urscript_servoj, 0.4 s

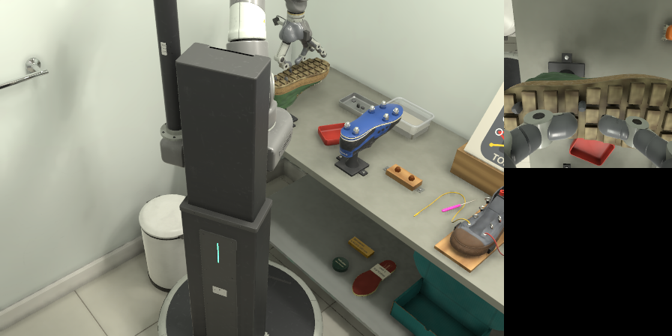R joints -28 33 -29 106 6 54 3, 589 43 211, 1 -1 -100, 88 -47 1, 20, tips 0 -23 158, 30 124 157, 0 21 161, -30 124 157. Torso joints 810. Base. Camera -1080 -454 1176, 72 28 -64, 37 -93 1
servoj([-0.4845, 0.5755, -0.4997, 1.8488, 0.1063, 0.9354, 0.0522])
rq_move(221)
set_thumb([0.000, -0.023, 0.158])
set_index([0.030, 0.124, 0.157])
set_middle([0.000, 0.021, 0.161])
set_ring([-0.030, 0.124, 0.157])
set_torso([0.810])
set_base([0.000, 0.000, 0.0000])

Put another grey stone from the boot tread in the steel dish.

servoj([-0.4817, 0.6073, -0.4779, 1.8595, 0.1421, 0.8908, 0.0615])
set_ring([-0.030, 0.124, 0.158])
set_base([0.000, 0.000, 0.0005])
